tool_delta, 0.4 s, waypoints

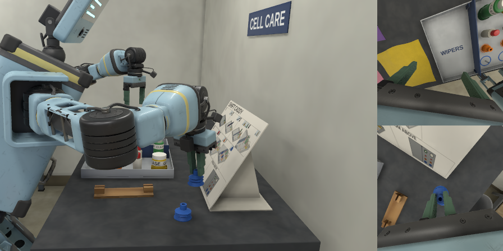R 41 333 900, 13 98 16, 79 -1 -61, 16. L -227 255 1500, 0 100 -1, -40 -1 -92, 110. Base. Camera 462, 1 22 97, 100 -5 0

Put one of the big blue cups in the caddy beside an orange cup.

R526357500489500550499 L500500500 B500500500
